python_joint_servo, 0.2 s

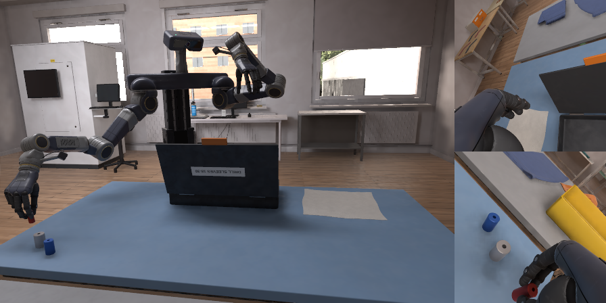R joints 66 57 -26 48 38 -67 -27, 491 -669 84, 0 -1 -100, 93 -36 1, 10, tips 16 33 124, 23 58 125, 6 59 126, -10 40 60, -21 39 55. L joints 33 105 -45 95 74 -116 55, 466 134 444, 0 0 -100, -100 0 0, 96, tips 15 12 123, 21 -106 124, 4 -106 125, -13 -107 122, -28 -104 102. Torso joints 579. Base. Camera 1601 -458 470, -89 40 -21, 41 91 -3
right.servo_j([1.149, 0.987, -0.454, 0.833, 0.667, -1.163, -0.479])
right.gripper.move(0.010)
right.move_thumb(0.016, 0.033, 0.124)
right.move_index(0.023, 0.058, 0.125)
right.move_middle(0.006, 0.059, 0.126)
right.move_ring(-0.010, 0.040, 0.060)
right.move_little(-0.021, 0.039, 0.055)
left.servo_j([0.573, 1.827, -0.787, 1.664, 1.292, -2.016, 0.957])
left.gripper.move(0.096)
left.move_thumb(0.015, 0.012, 0.123)
left.move_index(0.021, -0.106, 0.124)
left.move_middle(0.004, -0.106, 0.125)
left.move_ring(-0.013, -0.107, 0.122)
left.move_little(-0.028, -0.104, 0.102)
torso.move(0.579)
base.move(0.000, 0.000, 0.000)

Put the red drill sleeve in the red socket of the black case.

right.servo_j([1.187, 0.944, -0.479, 0.986, 0.697, -1.266, -0.491])
right.gripper.move(0.000)
right.move_thumb(0.016, 0.044, 0.121)
right.move_index(0.023, 0.053, 0.124)
right.move_middle(0.006, 0.053, 0.124)
right.move_ring(-0.010, 0.041, 0.057)
right.move_little(-0.021, 0.040, 0.053)
left.servo_j([0.573, 1.825, -0.787, 1.666, 1.291, -2.016, 0.957])
